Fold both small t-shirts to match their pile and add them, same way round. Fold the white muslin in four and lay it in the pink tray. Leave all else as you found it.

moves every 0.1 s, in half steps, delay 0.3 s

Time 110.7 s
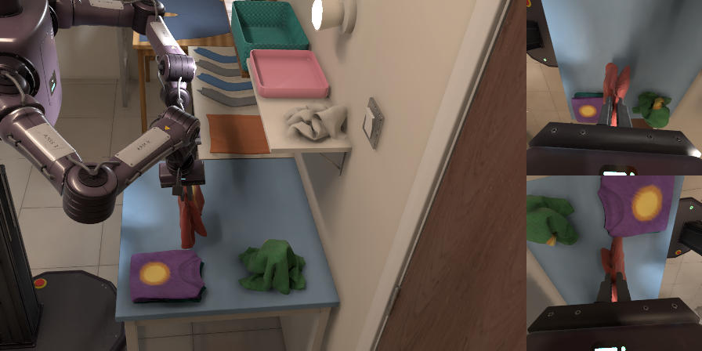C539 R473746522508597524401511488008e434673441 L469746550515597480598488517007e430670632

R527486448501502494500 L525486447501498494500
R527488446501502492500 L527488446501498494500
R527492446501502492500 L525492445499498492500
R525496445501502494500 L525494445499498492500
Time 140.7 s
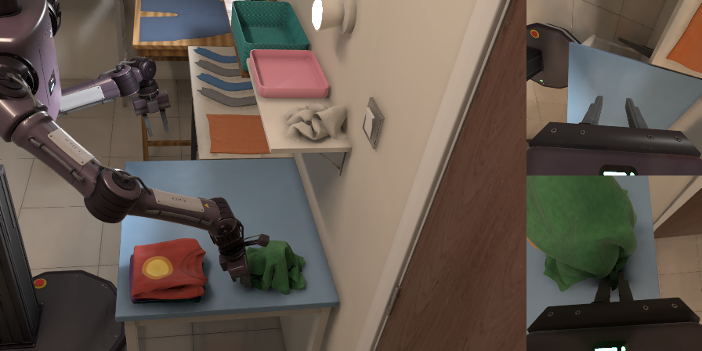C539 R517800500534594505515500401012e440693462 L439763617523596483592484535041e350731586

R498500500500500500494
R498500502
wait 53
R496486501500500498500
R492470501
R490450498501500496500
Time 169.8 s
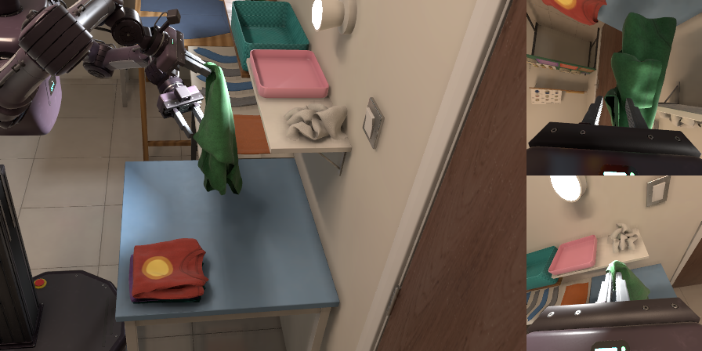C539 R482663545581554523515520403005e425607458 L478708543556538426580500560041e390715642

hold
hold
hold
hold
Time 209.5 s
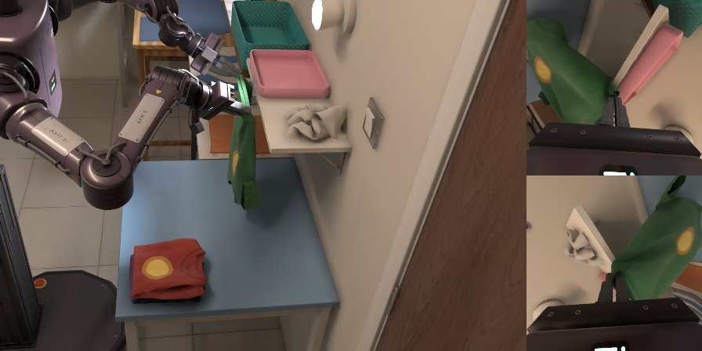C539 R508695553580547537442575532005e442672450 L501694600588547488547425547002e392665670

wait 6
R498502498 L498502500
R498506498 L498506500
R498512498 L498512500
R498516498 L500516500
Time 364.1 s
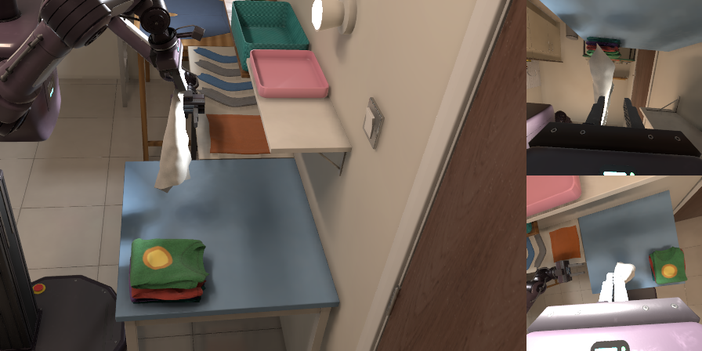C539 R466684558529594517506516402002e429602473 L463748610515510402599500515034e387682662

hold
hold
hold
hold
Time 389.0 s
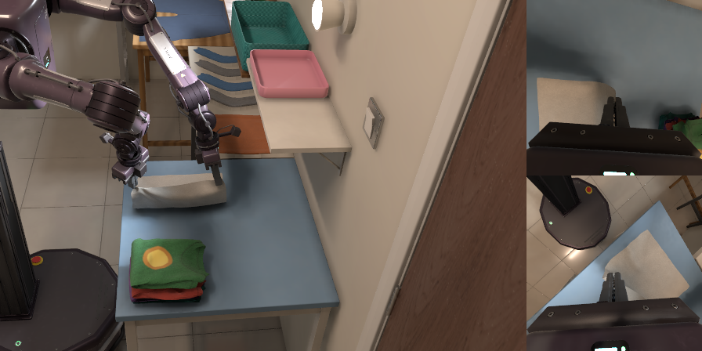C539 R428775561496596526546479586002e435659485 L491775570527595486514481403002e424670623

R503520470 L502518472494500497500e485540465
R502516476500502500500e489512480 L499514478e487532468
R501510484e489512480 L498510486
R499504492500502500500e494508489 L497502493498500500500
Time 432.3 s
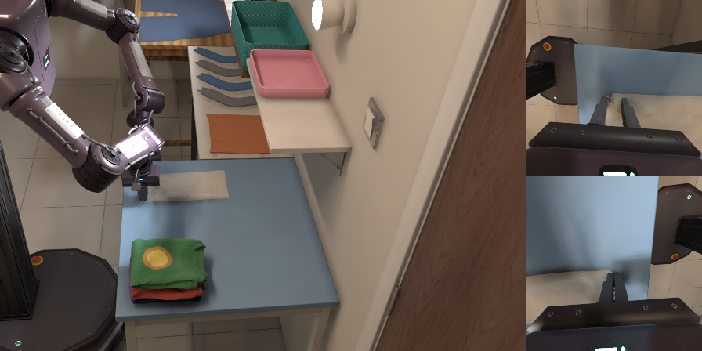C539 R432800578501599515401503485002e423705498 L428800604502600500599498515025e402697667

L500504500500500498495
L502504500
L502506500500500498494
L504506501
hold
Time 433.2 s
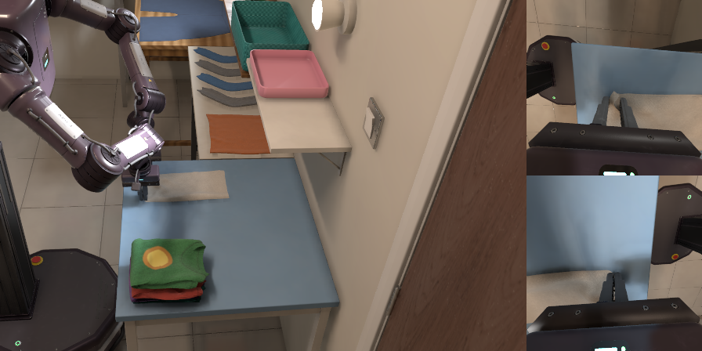C539 R432800578501599515401503485002e423705498 L429800604503600500599497515014e403697666

L504506503500500498497
hold
L502506502500500498497
hold
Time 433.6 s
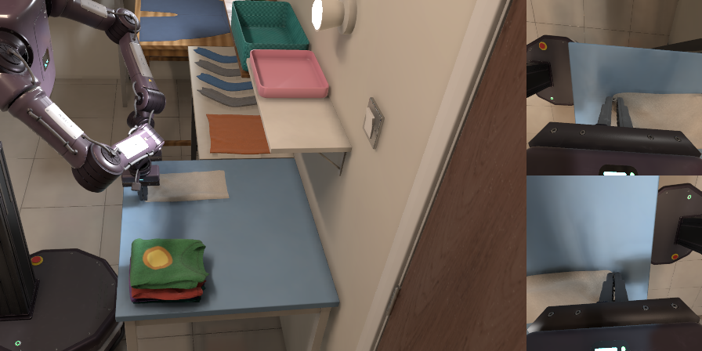C539 R432800578501599515401503485002e423705498 L430800604505600500599495515003e403697666

hold
L497506504502500500504
R498500498 L497504504
R498496498 L499500504500500500500
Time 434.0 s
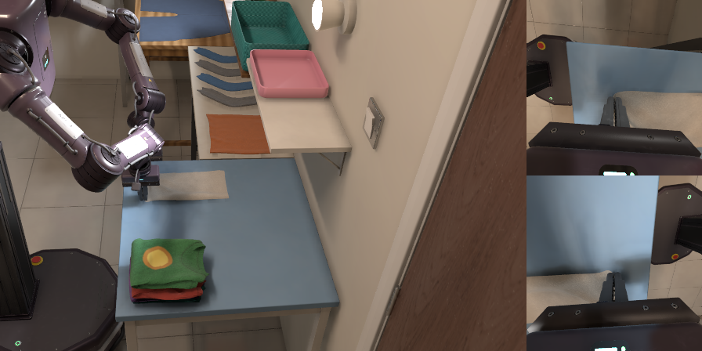C539 R432800578501599515401503485002e423705498 L430800604506600500599494514002e403697666

R500490500 L499492504498500500500
R500484502 L500484502496500499500
R500480502 L500478500496500499500
R500478500 L500478500496500499500
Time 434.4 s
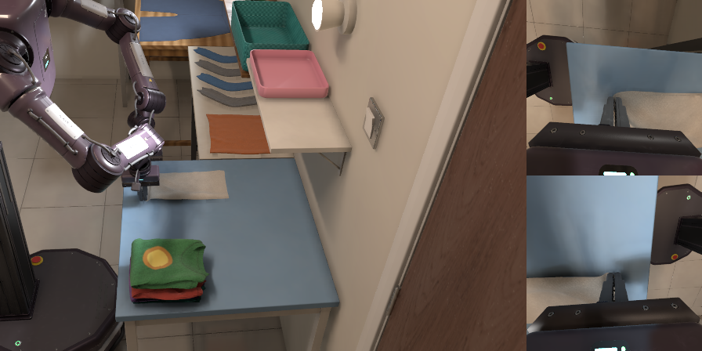C539 R432799578501599515401503485002e423705497 L430800605505600500599495514002e402696667

R502478500 L500478500496500499500
R502478500e512488504 L502478500496500499500
R502478500 L504478501494500499500e502484511
R504480501 L506478501494500499500
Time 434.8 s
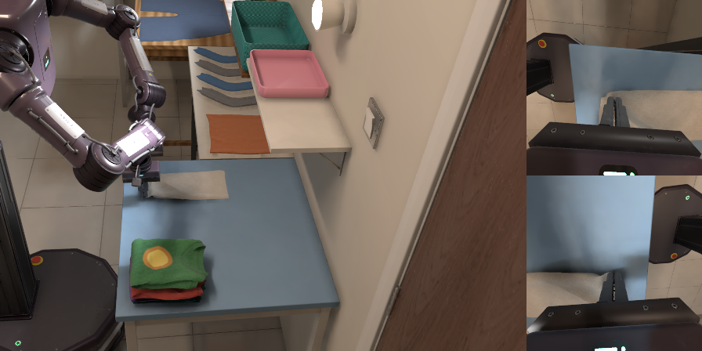C539 R432795578501599515401503486002e424703497 L431795605506600497599495515002e401694670

R504482501 L504480501496500499500
R504484501 L502486500
R502490500 L502492500498500500500
hold
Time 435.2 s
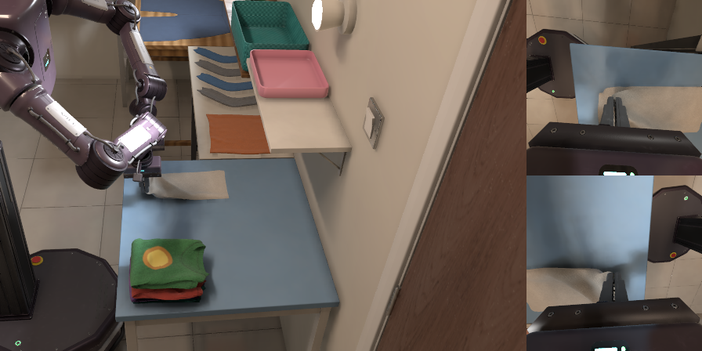C539 R433791578501599515401503485002e426701497 L432791605506600493599495515002e401691673

L500498500
R498498500
hold
R498500500 L498500500
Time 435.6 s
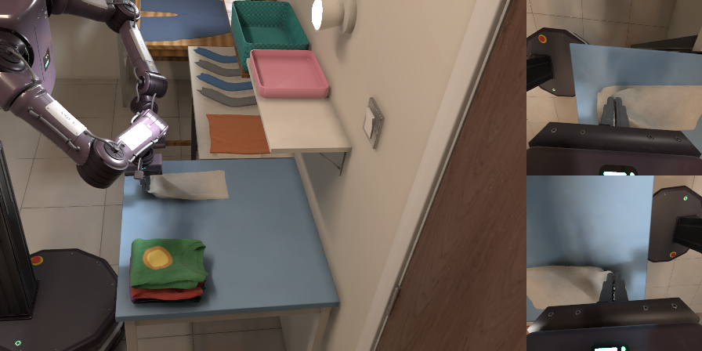C539 R434789579501599515401503485002e426701497 L433790605506599492599495515002e401691674

R496504499 L496504499502500500500
R494510499 L494510499
R494514499 L494516497504500501500
R494516499 L494518497506500501500
R494518497 L494520499506500501500
R492516497 L494520499504500501500
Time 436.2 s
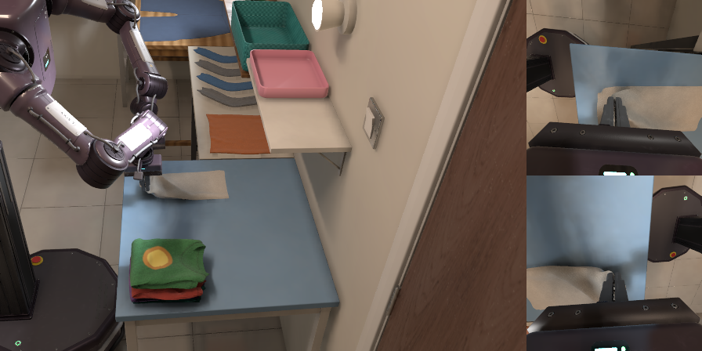C539 R433791579501599515401503485002e425702497 L432791605506600493599495515002e401692672

R492516497500500498500 L494520499504500501500
R494514497501502496500 L494518499504500501500
R494512497501502496500 L494518497504500501500
R496510499501500496500 L494516497504500503500
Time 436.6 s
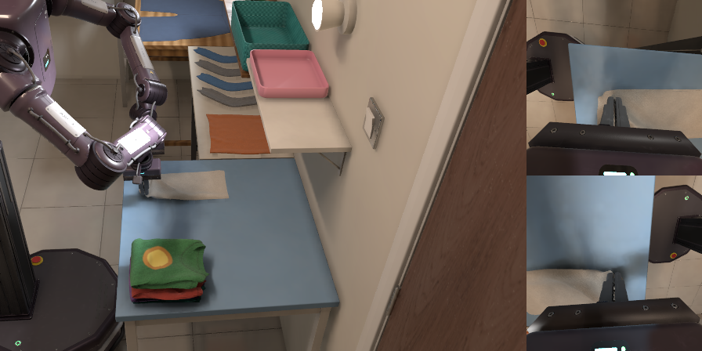C539 R432795578501599515401503485002e424703497 L431796605505600497599495515002e402694669

R496508499 L496514499504500503500
R494504499500500498500 L494508499
R490502498501500496500 L490504498
R484500497 L482504497
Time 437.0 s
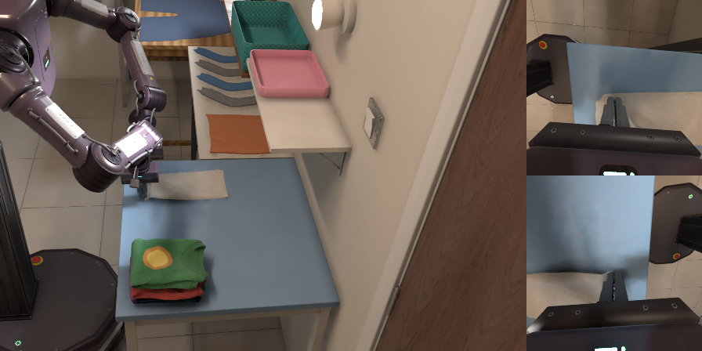C539 R432798578504599515401506486002e423704497 L431800605504600500599496515002e403696666

R478498497503502496500 L476504498
R474498496503502496500 L472504498
R475500494503500496500 L470504497
R474500496503500494500 L468504497
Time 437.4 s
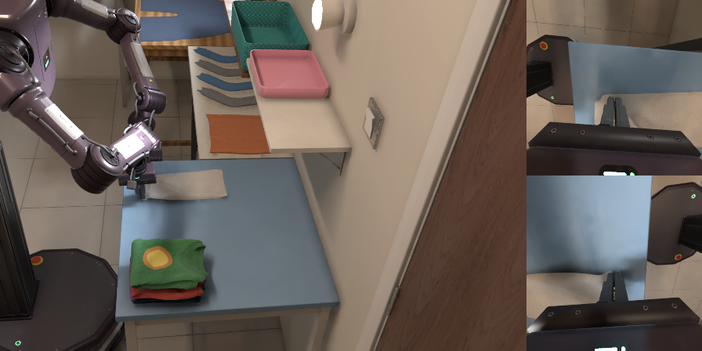C539 R429798578506599515401508486002e422705495 L429800604504600500599496515002e403697667

R472498496 L468504497
R473498494501500496500 L468504497
R472500496503502494500 L468504495
R472500496503502494500 L468504495
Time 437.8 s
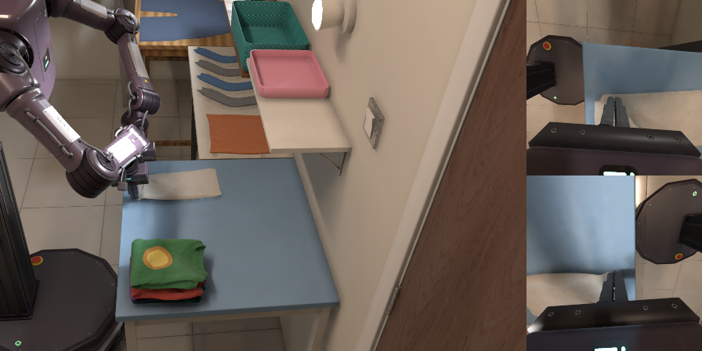C539 R424798577509598517402512487002e420705492 L423800603504600500599496515002e401698668

R473498494503500496500 L470504497
R476498496503500496500 L474504498
R482500497 L478504499e502500498
R488500498500500498500e502496498 L484502499500500498500
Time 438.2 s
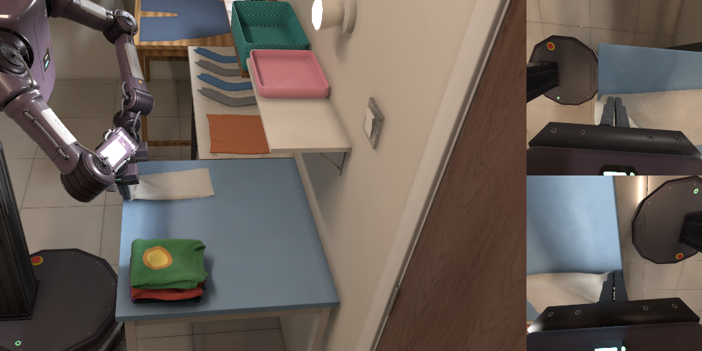C539 R418798576513597519402515488002e418706489 L418800602504600500599496515002e399699668

R494500499502500498500 L490500500501500494500
R496498499505500497500 L492498499500500488500
R496498499505502495500 L492494499497500481500
R494498499505502495500 L492494499498500475500
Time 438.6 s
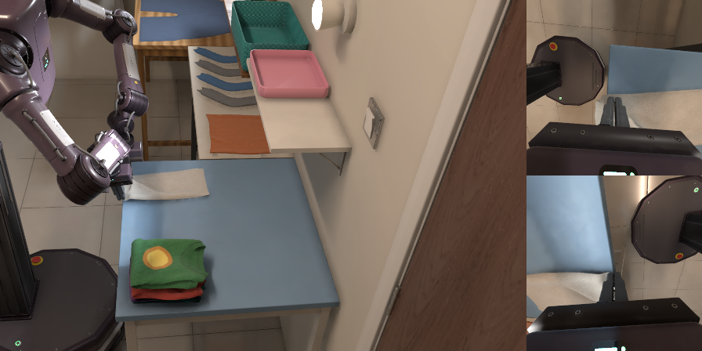C539 R415798575514597520402517488002e418706488 L414800602505600500599495515002e399698669

R492498499505502495500 L494496499498498473500
R494500499505502495500 L494498499498498473500
R494500499505500495500 L494498499498498473500
R494498499503500494500 L494498499498498473500
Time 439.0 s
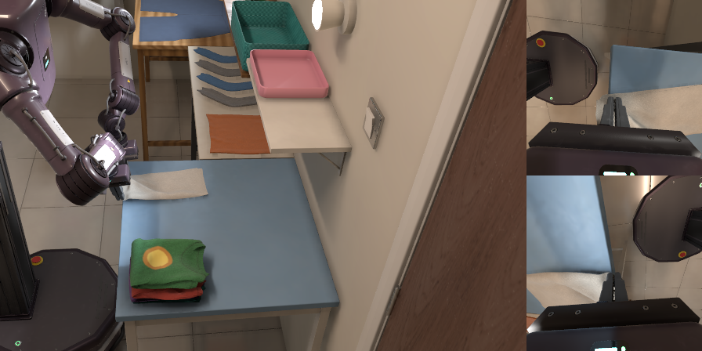C539 R414798575518596523403520490002e417705485 L413799601520598499597480515002e396698673

R492498499503502494500 L492498499498498473500
R492500497503502496500 L492498497498498473500
R492500499505500497500 L492498497498498473500
R492500499505500497500 L495498495498498475500e543494448
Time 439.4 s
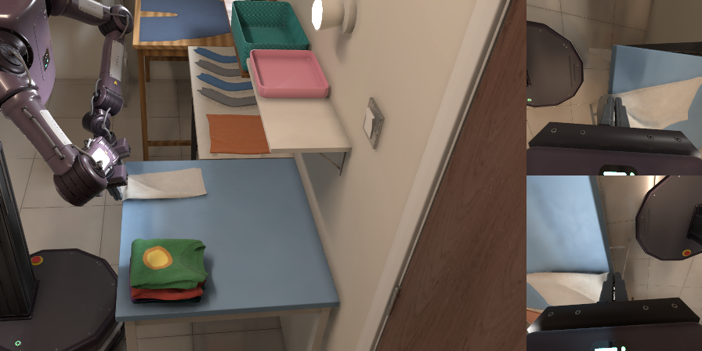C539 R413798575522594525403525491002e417704484 L412799601539592499591462517002e398696673

R494500497503502496500 L496500497499498482500e499524480
R494500499501502496500 L494500497498498486500e461550504
R494498501501500496500 L494498501498498486500e446560508
R494498501503500496500 L495498505499498484500e454554497
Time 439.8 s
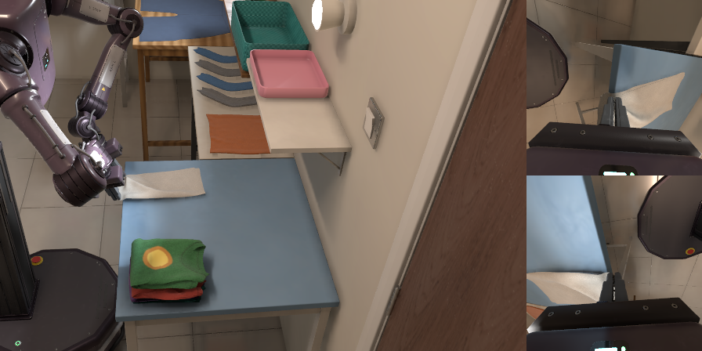C539 R412798574524593528404527493002e417704483 L411799600555584498582446518002e404696665

L497498504501498484500e470542485
R498500498 L500498500
hold
L500500500498500498500
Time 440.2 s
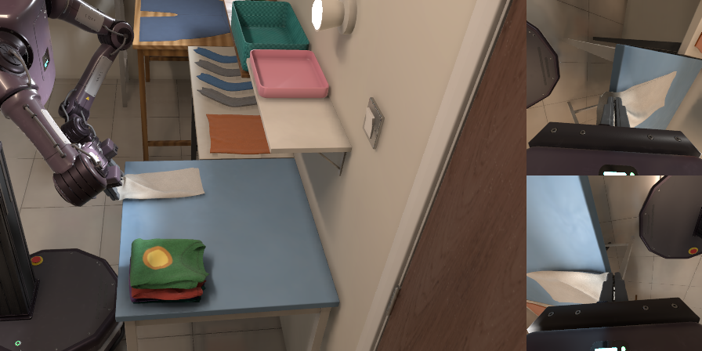C539 R411798574527592529405529494002e417703483 L410799601563578499577439520002e395707664

hold
hold
hold
L504496503504498501500e491504507
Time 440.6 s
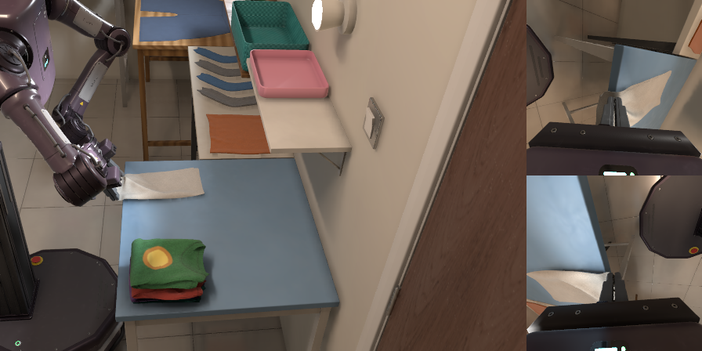C539 R411798574526592529405529494002e417703483 L410799601565576499575436520002e395708663

L510494504508498501500e488504512
L511494506510500502500e488502510
L511496506510500500510e491504509
L503500505506500499508e489506504
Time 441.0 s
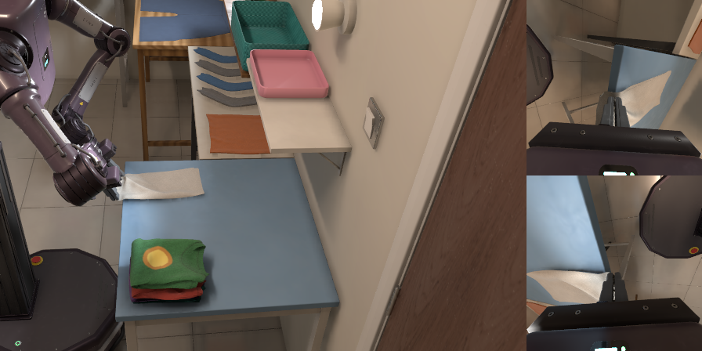C539 R411798574527592529405529494002e417703483 L411799601565576500575436519002e394708664

L495504503502500500517e487508504
L492506501e485510504
L490506498500500500515e486512500
L490504498e486510500
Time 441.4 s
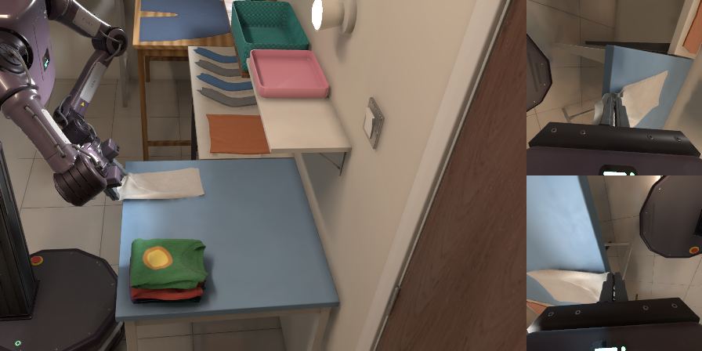C539 R411798574527592529405530494002e417703483 L412798602564576504575436515012e391709665

L490504498500500500520e484510501
L490506498e484510501
L492506499500500498508e484510501
L492504499e484510501
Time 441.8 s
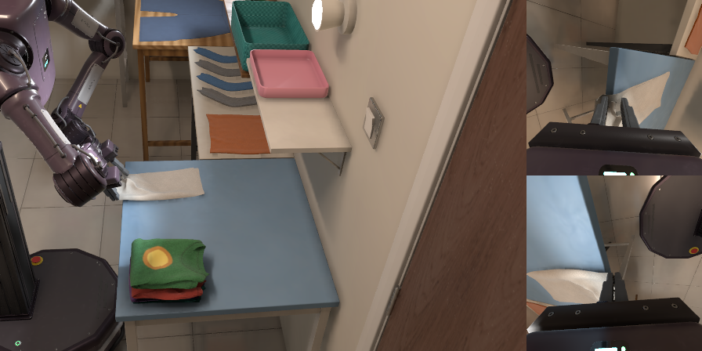C539 R411798574527592529405529494002e417703483 L411800602564577504575436516034e388712665

L490504498500500500508e486508502
L490506498e485508504
L492506499498500500505e483508503
L494506499e483508503
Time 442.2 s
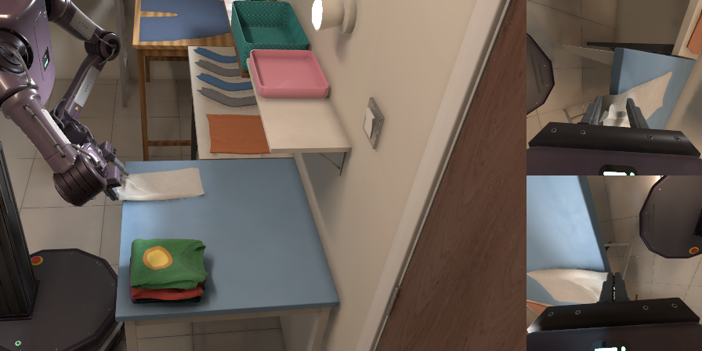C539 R411798574527592529405529494002e417703483 L409801602564576504575436515051e385714665

L496506499500500500500e484508501
L496504499e488504500
hold
L498500500
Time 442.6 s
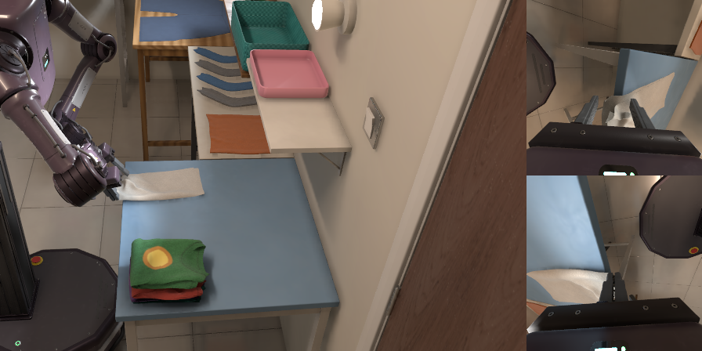C539 R411798574527592529405529494002e417703483 L408803601564576504575436516057e381716666

hold
hold
L508498501
L516498503e490498511
L516496503e486500512
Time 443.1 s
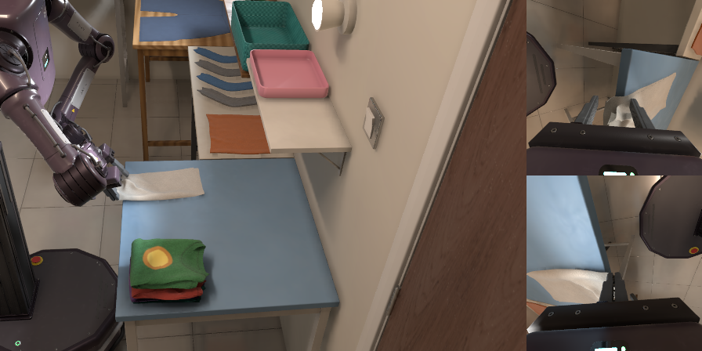C539 R411798574527592529405529494002e417703483 L408803601564577504575436516057e381716666

L508494501500500500494e486500510
L504486501e489498508
L500482500e491498509
L500482500e491500507
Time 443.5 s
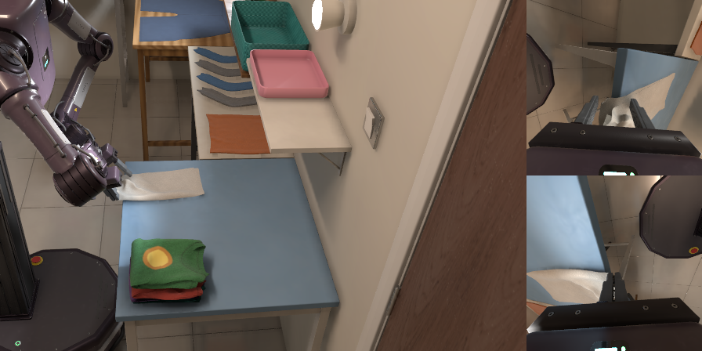C539 R411798574526592529405529494002e417703483 L411803602564577504575436516057e379716668

L500486500500500500494e491500507
L498490500e493500503
L496492499500500498494
hold
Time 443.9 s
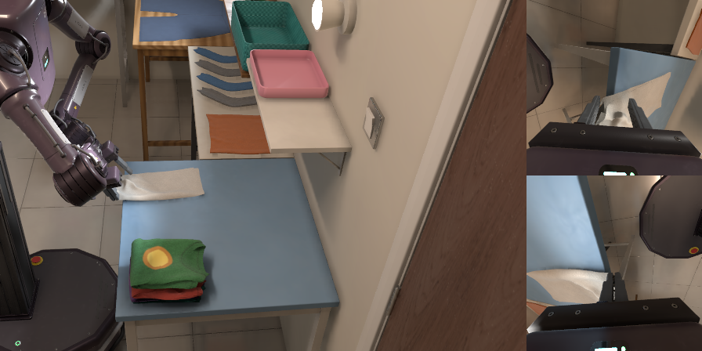C539 R411798574527592529405529494002e417703483 L412799602564577504575436516045e376716670

L494496499500500500494
L494498499
L494498499500500500494e490504500
L494498499e488506500
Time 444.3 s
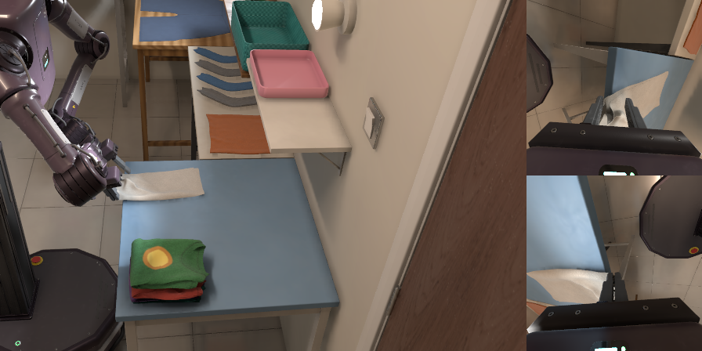C539 R411798574527592529405529494002e417703483 L411798602564576504575436516033e376716669

L492500499500500500494
L494500499
L494500499500500500494
hold
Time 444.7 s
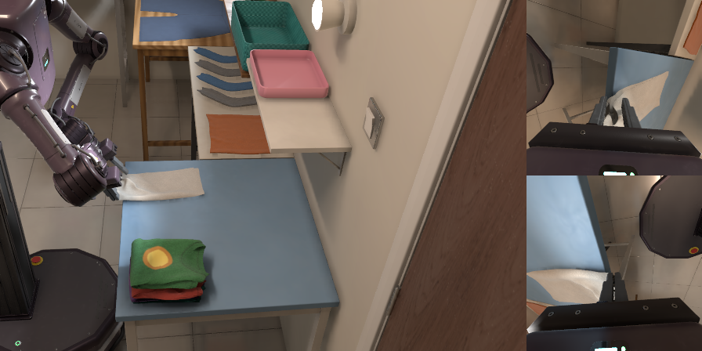C539 R411798574527592529405529494002e417703483 L410798602564577504575436516021e375717669

L496502499500500500495
hold
L496500499500500498497
hold
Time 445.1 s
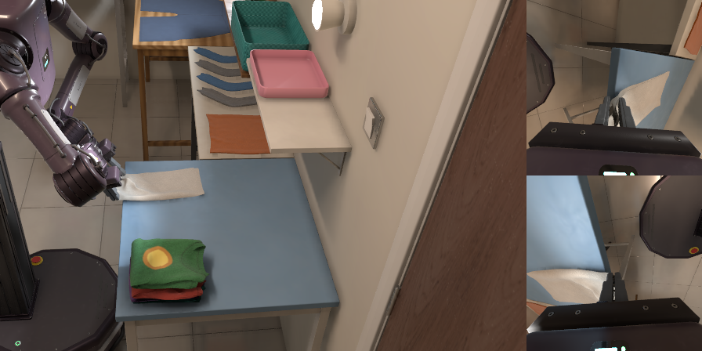C539 R411798574527592529405529494002e417703483 L410798602564577504575436516010e374717669

L498498500500500500497
hold
hold
hold
